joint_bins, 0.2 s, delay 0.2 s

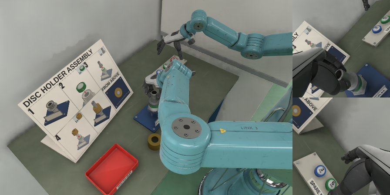R joints 61 9 -33 74 24 -81 18, 643 -105 982, 0 0 -100, 98 22 0, 96, tips 15 -12 123, 21 106 124, 4 106 125. L joints 100 44 -105 108 55 -60 68, 544 166 986, 0 0 -100, -99 15 0, 19, tips 15 -31 124, 21 -65 125, 4 -64 125. Torso joints 330. Camera 232 637 1607, 40 -53 -75, -80 -60 0

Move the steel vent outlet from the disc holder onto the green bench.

131 128 129 131 129 123 129 255 128 128 128 128 128 128 128 128 128 144 145 121 133 138 126 127 10 128 128 128 128 128 128 128 128 128 122
